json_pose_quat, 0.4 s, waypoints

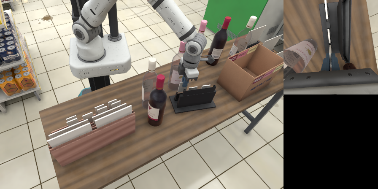R 428 425 134, 0 -1 -100, 100 -2 0, 4. Camera 1011 76 822, -62 15 -77, 21 98 2
{"arm": {"position": [0.428, 0.425, 0.134], "rotation": [0.003, 0.713, 0.701, -0.004], "gripper": 0.004}}

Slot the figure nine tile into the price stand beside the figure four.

{"arm": {"position": [0.428, 0.425, 0.129], "rotation": [0.003, 0.714, 0.700, -0.002], "gripper": 0.000}}
